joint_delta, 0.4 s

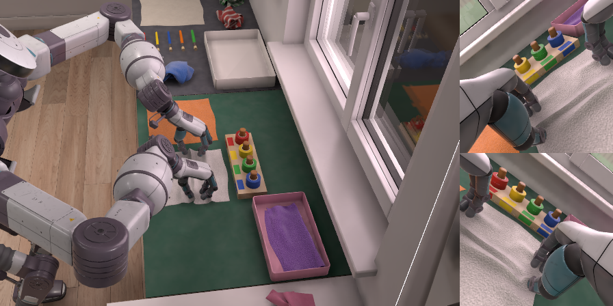R joints 133 41 -108 124 47 -68 86, 686 -42 28, 3 0 -100, 99 17 3, 18, tips 21 39 153, 30 77 154, 6 77 154. L joints 117 56 -91 129 44 -76 76, 673 154 28, 2 0 -100, -100 4 -2, 32, tips 21 -32 153, 30 -84 154, 6 -84 155. Torso joints 287. Base. Camera 675 -1175 1287, 7 72 -69, 100 -6 4

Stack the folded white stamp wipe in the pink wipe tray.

R510499494499513503498518t500490500i500510500m500510500 L512502489503503503504518t500510500i500490500m500490500 T499 B500500500
